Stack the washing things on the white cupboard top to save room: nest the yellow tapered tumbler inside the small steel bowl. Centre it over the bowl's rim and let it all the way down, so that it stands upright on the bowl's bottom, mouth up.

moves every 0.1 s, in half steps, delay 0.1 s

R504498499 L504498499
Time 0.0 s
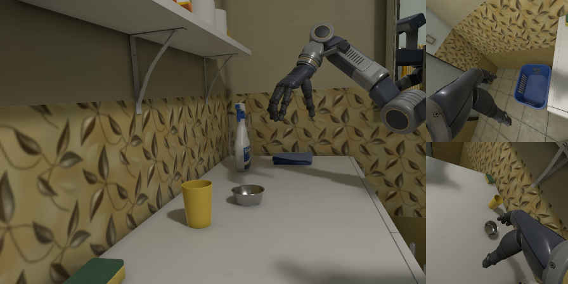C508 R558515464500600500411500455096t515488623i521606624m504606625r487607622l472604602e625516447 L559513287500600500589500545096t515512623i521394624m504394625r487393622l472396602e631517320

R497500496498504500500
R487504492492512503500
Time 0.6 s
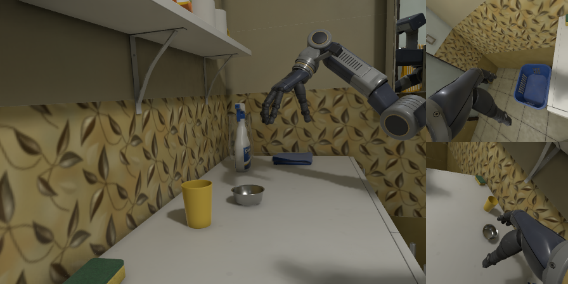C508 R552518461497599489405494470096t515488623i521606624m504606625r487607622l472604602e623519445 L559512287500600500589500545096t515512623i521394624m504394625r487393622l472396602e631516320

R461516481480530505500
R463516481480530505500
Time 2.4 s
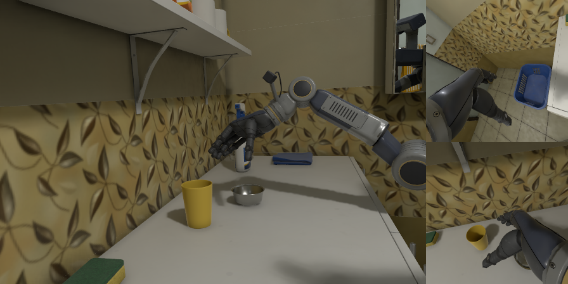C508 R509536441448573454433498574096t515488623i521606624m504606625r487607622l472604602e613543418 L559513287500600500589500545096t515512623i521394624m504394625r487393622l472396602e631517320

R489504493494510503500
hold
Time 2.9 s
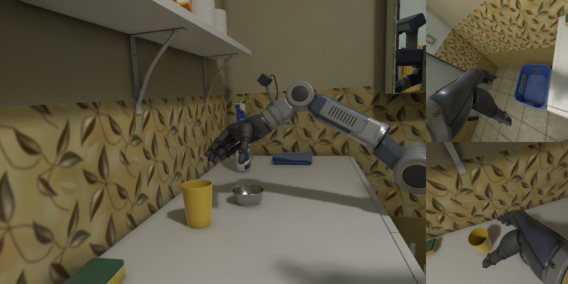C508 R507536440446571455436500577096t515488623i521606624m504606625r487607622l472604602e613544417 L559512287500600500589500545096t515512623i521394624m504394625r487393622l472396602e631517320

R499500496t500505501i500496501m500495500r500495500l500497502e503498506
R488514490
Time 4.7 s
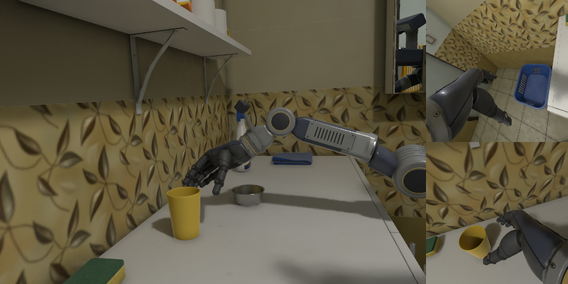C508 R492550428446571455436500577093t515493624i521601625m504601625r488602622l472601604e608544412 L559513287500600500589500545096t515512623i521394624m504394625r487393622l472396602e631517320

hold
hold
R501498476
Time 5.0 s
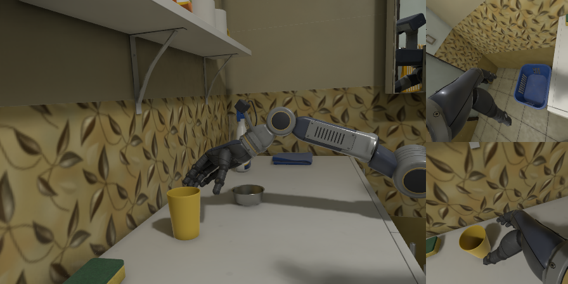C508 R492550428446571455436500577093t515493624i521601625m504601625r488602622l472601604e608544412 L559513287500600500589500545096t515512623i521394624m504394625r487393622l472396602e631517320

R497500452
R484500442
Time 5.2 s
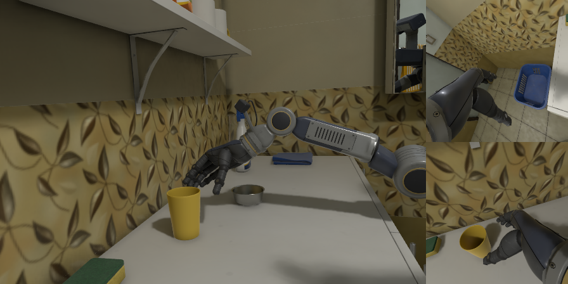C508 R492550427446571455436500577093t515493624i521601625m504601625r488602622l472601604e608545411 L559513287500600500589500545096t515512623i521394624m504394625r487393622l472396602e631517320

R472498445e479492491
R470498460e477486497
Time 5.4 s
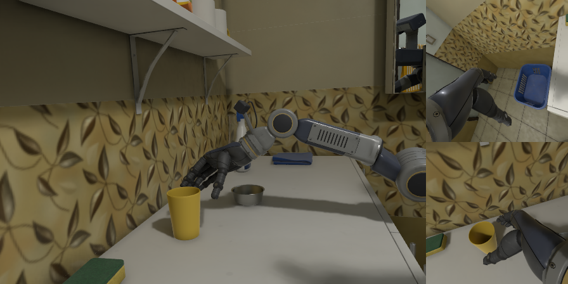C508 R490550420446571455436500577093t515493624i521601625m504601625r488602622l472601604e607545409 L559513287500600500589500545096t515512623i521394624m504394625r487393622l472396602e631517320

R477498477
R488496490
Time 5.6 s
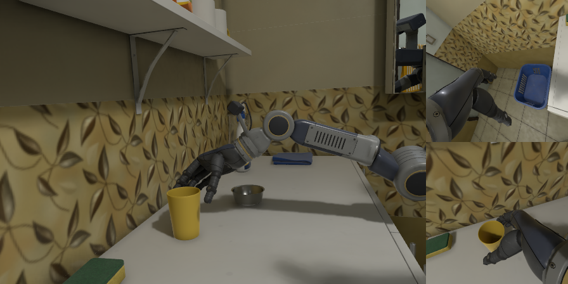C508 R486551415446571455436500577093t515493624i521601625m504601625r488602622l472601604e604543408 L559513286500600500589500545096t515512623i521394624m504394625r487393622l472396602e631516320

hold
hold
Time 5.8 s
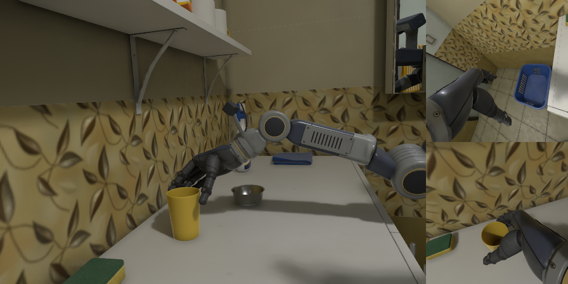C508 R485550414446571455436500577093t515493624i521601625m504601625r488602622l472601604e603543408 L559513287500600500589500545096t515512623i521394624m504394625r487393622l472396602e631517320

Rt500504500i500496500m500496500r500496500l500497502
Rt500505500i500495500m500495500r500495500
Rt500505500m500495500r500495500l500497502
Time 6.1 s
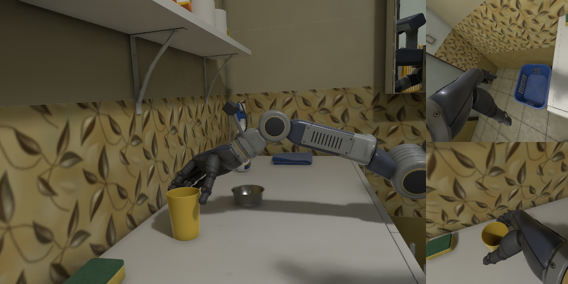C508 R485550414446571455436500577089t515495625i521598626m504599625r488600622l472599605e603543408 L559513287500600500589500545096t515512623i521394624m504394625r487393622l472396602e631517320

Rt500504500i500496500m500495500r500495500l500498501
Rt500505500i500496500m500495500r500495500l501497501
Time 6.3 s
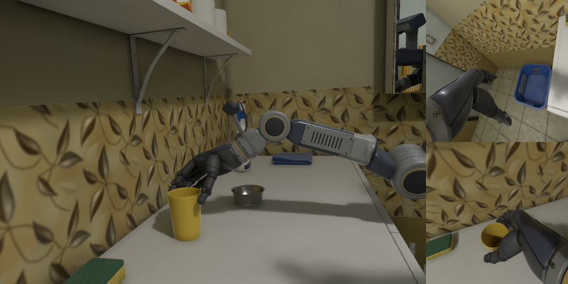C508 R485550414446571455436500577084t515498624i521596626m504596625r488597622l472598606e603543408 L559513287500600500589500545096t515512623i521394624m504394625r487393622l472396602e631517320

Rt500505500i500496500m500495500r500495500l501495502
Rt500505500i500496500m500495500r500495500l500495502
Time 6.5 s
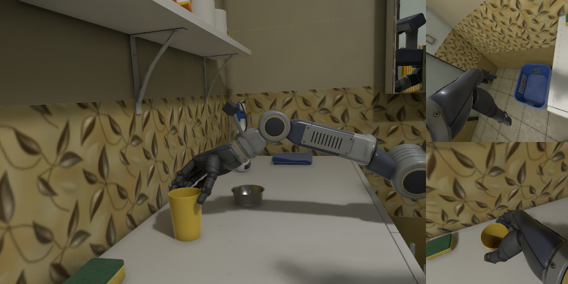C508 R485550414446571455436500577079t515500624i521594626m504593625r488594622l472596607e603543408 L559513287500600500589500545096t515512623i521394624m504394625r487393622l472396602e631517320

Rt500505500i500496500m500495500r500495500l500494501
Rt500505500i500496500m500495500r500495500l500495501
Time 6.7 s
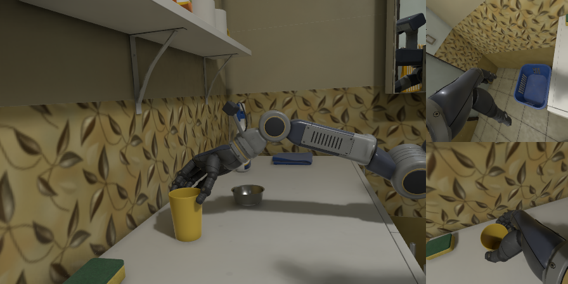C508 R485550414446571455436500577073t515503624i521592626m504591625r488591622l473591608e603543408 L559513287500600500589500545096t515512623i521394624m504394625r487393622l472396602e631517320

Rt500504500i500496500m500495500r500495500l500496500
Rt500502500i500499500m500499500r500496500l499500499
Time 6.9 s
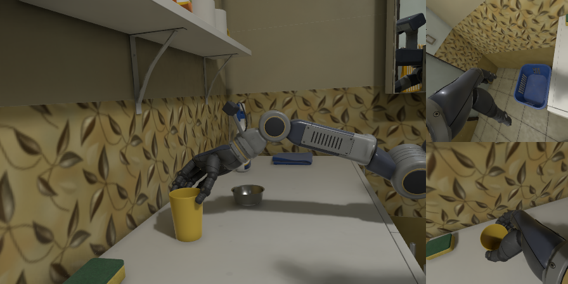C508 R485550414446571455436500577069t515505624i521590625m504588625r488588622l473586610e603543408 L559513287500600500589500545096t515512623i521394624m504394625r487393622l472396602e631517320

Rt500507500i500497500m500499500l499503498
Rt500513500i500495500m500498500
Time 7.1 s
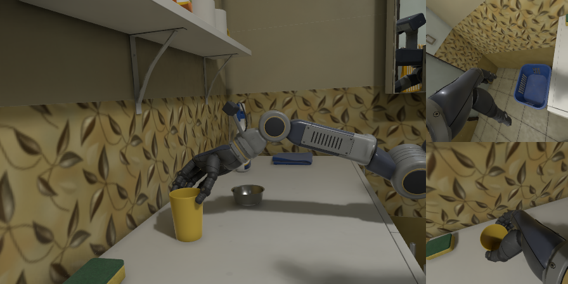C508 R485550414446571455436500577068t515506624i521589625m504588625r488584622l474582611e603543408 L559513287500600500589500545096t515512623i521394624m504394625r487393622l472396602e631517320

Rt500514500l499504498
R504494499t501514499i500492500m500495499r500498500l499502498
R504476499m500494499
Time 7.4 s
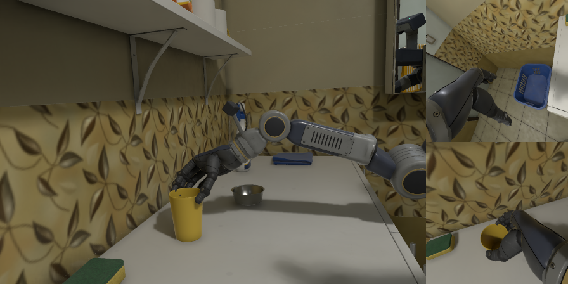C508 R485550414446571455436500577067t515507624i521589625m504588625r488584622l474583611e603543408 L559513287500600500589500545096t515512623i521394624m504394625r487393622l472396602e631517320

R507454503
R514434512500502500500t501513500
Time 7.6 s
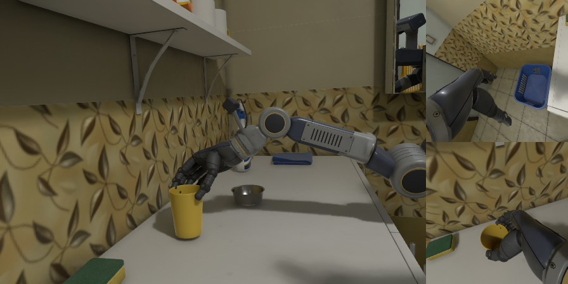C508 R485546414446571455436500577067t515507624i521589625m504588625r488583622l473584609e602542409 L559513287500600500589500545096t515512623i521394624m504394625r487393622l472396602e631517320

R526426525500504500500
R545446544500512500500 L504498499
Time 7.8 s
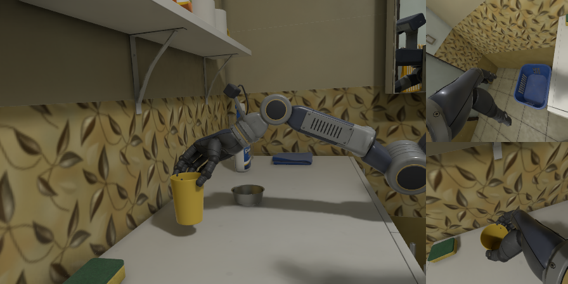C508 R487540416445571456437500578067t515507624i521589625m504587625r488583622l473584609e602541409 L559513287500600500589500545096t515512623i521394624m504394625r487393622l472396602e631517320

R564474564500522500500e530514512
R571494571498524500500e540522508
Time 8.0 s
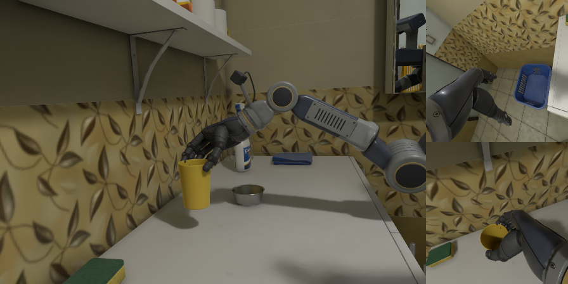C508 R492535422443571459442500581067t515507624i521589625m504587625r488582622l473584609e602541411 L559513287500600500589500545096t515512623i521394624m504394625r487393622l472396602e631517320

R571500573500522500500e539522505
R571502573500522500500e536520501
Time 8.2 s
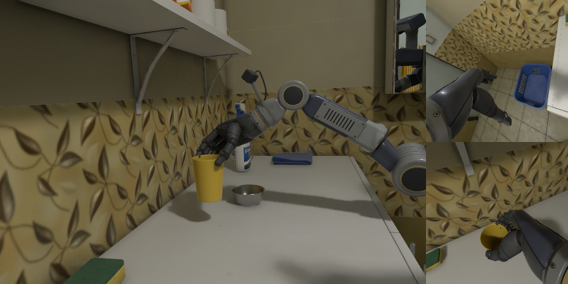C508 R500535431439570464450500587067t515507624i521589625m504587625r488582622l473584609e607544412 L559513287500600500589500545096t515512623i521394624m504394625r487393622l472396602e631517320

R571502573500522500500e534518499
R571502571500522500500e532516499
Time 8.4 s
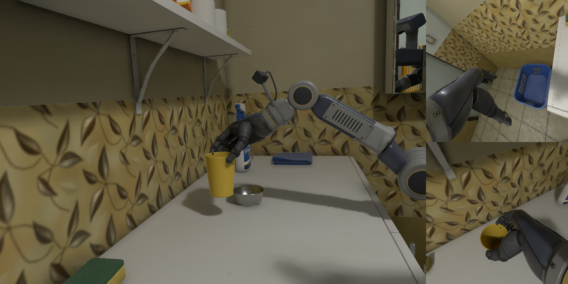C508 R509535442435570471460500592067t515507624i521589625m504587625r488583622l473584609e613547412 L559513287500600500589500545096t515512623i521394624m504394625r487393622l472396602e631516320

R570502569500520500500e530514500
R564500566500520500500e524510501
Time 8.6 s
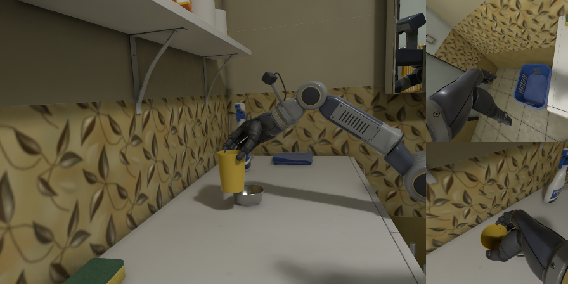C508 R517536450433570476467500594067t515507624i521589625m504587625r488582622l473584609e617549412 L559513287500600500589500545096t515512623i521394624m504394625r487393622l472396602e631517320

R555500557500518500500
R542500542500514500500
